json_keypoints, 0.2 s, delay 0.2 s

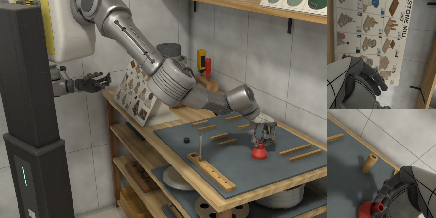R 419 -647 862, 0 0 -100, 91 -41 0, 16, tips 16 34 134, 26 63 135, 7 68 136, -11 44 69. L 299 63 1029, 20 -85 49, -84 11 53, 29, tips 15 -28 134, 26 -73 135, 6 -74 135, -11 -44 71. Base. Camera -758 -1212 1520, 70 61 -37, 65 -76 -3
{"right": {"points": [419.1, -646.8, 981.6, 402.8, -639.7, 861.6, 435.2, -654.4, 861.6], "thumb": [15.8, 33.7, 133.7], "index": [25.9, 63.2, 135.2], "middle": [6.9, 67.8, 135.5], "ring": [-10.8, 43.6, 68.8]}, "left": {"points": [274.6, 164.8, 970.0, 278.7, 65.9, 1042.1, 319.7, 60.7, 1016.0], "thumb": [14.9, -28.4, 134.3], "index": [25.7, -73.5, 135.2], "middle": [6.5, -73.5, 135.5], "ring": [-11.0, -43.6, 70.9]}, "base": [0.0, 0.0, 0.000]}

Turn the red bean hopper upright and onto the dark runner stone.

{"right": {"points": [421.3, -645.2, 993.5, 411.4, -639.8, 873.6, 429.8, -648.2, 873.4], "thumb": [17.4, 54.7, 126.4], "index": [23.9, 53.0, 131.3], "middle": [5.8, 56.9, 130.5], "ring": [-10.8, 43.6, 64.0]}, "left": {"points": [286.0, 163.6, 977.0, 286.3, 64.6, 1050.3, 333.6, 58.8, 1021.0], "thumb": [13.9, -23.4, 134.3], "index": [25.7, -78.5, 135.2], "middle": [6.5, -78.5, 135.5], "ring": [-11.0, -43.9, 70.6]}}
